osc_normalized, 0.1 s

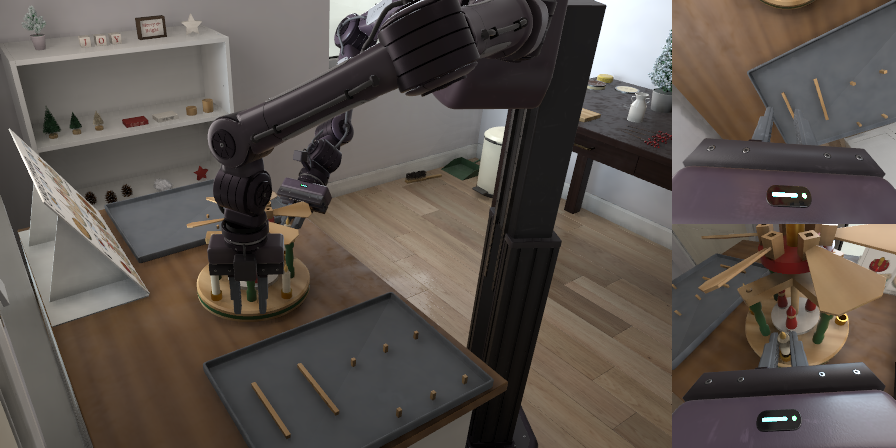R 426 7 96, 43 74 -53, 87 -50 0, 14. L 484 362 170, 0 0 -100, -100 1 0, 28. Base. Camera 410 1108 747, -7 -86 -50, -100 7 2

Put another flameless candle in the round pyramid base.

[0.000, 0.006, -0.011, 0.000, 0.000, 0.000, 1.00, 0.000, 0.000, 0.000, 0.000, 0.000, 0.000, 0.48, 0.000, 0.000, 0.000]
